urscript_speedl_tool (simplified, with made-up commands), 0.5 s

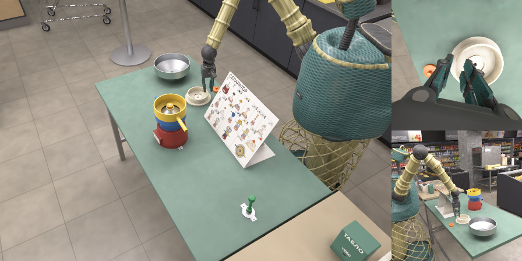R 75 1110 1467, 0 100 -1, -99 0 -13, 26. Base. Camera 1192, 0 71 70, 100 0 0

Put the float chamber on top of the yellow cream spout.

speedl(in_tool([0.000, -0.002, 0.066, 0.00, 0.00, 0.00]), a=5)
rq_move(196)
set_base([0.000, 0.000, 0.000])
